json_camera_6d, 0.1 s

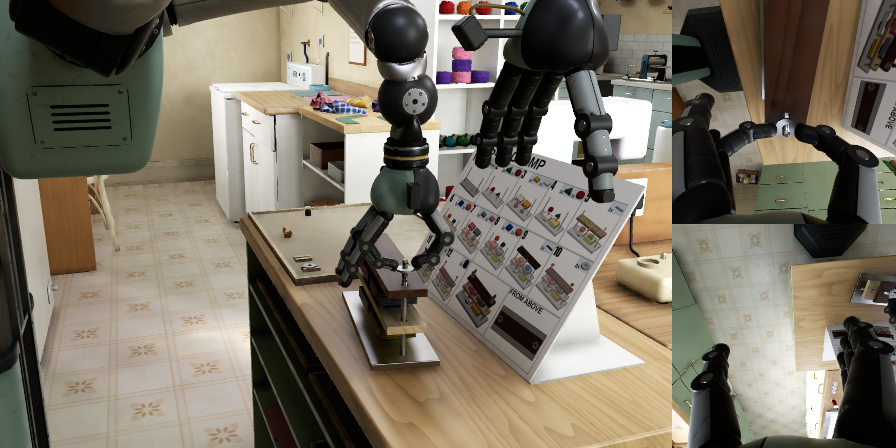R 192 -53 598, 0 96 28, -30 -27 91, 126, tips 0 -75 145, 23 74 147, 0 74 147, -23 74 147. L 93 63 908, 1 96 29, 99 -5 13, 18, tips 0 20 129, 23 -83 143, 0 -15 130, -23 -85 142. Base. Camera 461, 0 -96 -28
{"right": {"position": [0.192, -0.053, 0.598], "rotation": [-0.954, 0.083, -0.288, -0.300, -0.271, 0.915], "gripper": 0.126, "thumb": [0.000, -0.075, 0.145], "index": [0.023, 0.074, 0.147], "middle": [0.000, 0.074, 0.147], "ring": [-0.023, 0.074, 0.147]}, "left": {"position": [0.093, 0.063, 0.908], "rotation": [-0.140, -0.284, 0.949, 0.990, -0.047, 0.132], "gripper": 0.018, "thumb": [0.000, 0.020, 0.129], "index": [0.023, -0.083, 0.143], "middle": [0.000, -0.015, 0.130], "ring": [-0.023, -0.085, 0.142]}, "base": [0.000, 0.000, 0.000]}

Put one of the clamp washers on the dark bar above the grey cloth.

{"right": {"position": [0.192, -0.053, 0.597], "rotation": [-0.954, 0.083, -0.288, -0.300, -0.271, 0.915], "gripper": 0.126, "thumb": [0.000, -0.075, 0.145], "index": [0.023, 0.074, 0.147], "middle": [0.000, 0.074, 0.147], "ring": [-0.023, 0.074, 0.147]}, "left": {"position": [0.093, 0.076, 0.912], "rotation": [-0.139, -0.284, 0.949, 0.990, -0.046, 0.131], "gripper": 0.003, "thumb": [0.000, 0.017, 0.127], "index": [0.023, -0.082, 0.143], "middle": [0.000, -0.010, 0.129], "ring": [-0.023, -0.085, 0.142]}, "base": [0.000, 0.000, 0.000]}
